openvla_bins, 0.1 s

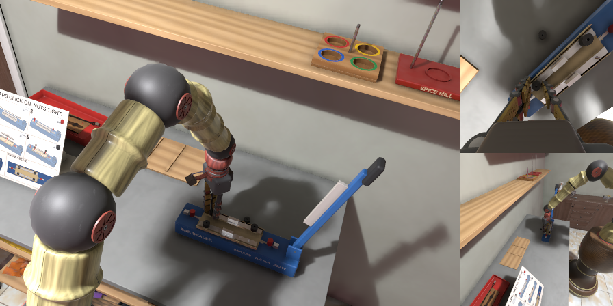R -52 178 1252, -9 73 68, 45 64 -62, 27. Base. Camera 1081, 9 -73 -68

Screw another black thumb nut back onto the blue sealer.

128 128 128 132 95 98 52 128 128 128
